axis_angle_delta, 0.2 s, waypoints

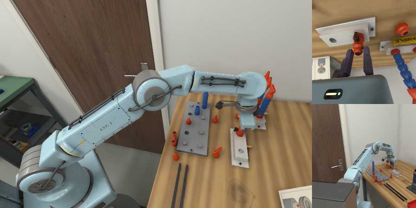R 736 -237 94, 9 -11 -99, 75 66 -1, 26. Camera 263 -406 633, 35 64 -69, 81 -57 -12

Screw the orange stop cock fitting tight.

position: -0.5 0.4 0.1; rotation: 0.00 0.00 1.00 26.4
